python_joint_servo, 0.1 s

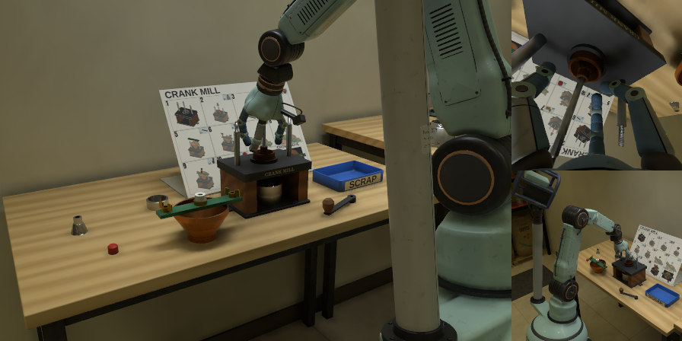R joints -13 3 113 -12 28 -70, 483 97 158, 41 4 -91, -3 100 3, 51, tips 0 -73 147, 12 7 146, -12 7 147. Torso joints 150. Base. Camera -423 622 431, 82 -48 -31, -51 -86 -1
arm.servo_j([-0.229, 0.060, 1.979, -0.206, 0.495, -1.215])
arm.gripper.move(0.051)
arm.move_thumb(0.000, -0.073, 0.147)
arm.move_index(0.012, 0.007, 0.146)
arm.move_middle(-0.012, 0.007, 0.147)
torso.move(0.150)
base.move(0.000, 0.000, 0.000)

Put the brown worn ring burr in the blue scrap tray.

arm.servo_j([-0.228, 0.076, 1.993, -0.217, 0.466, -1.203])
arm.move_index(0.012, 0.008, 0.147)
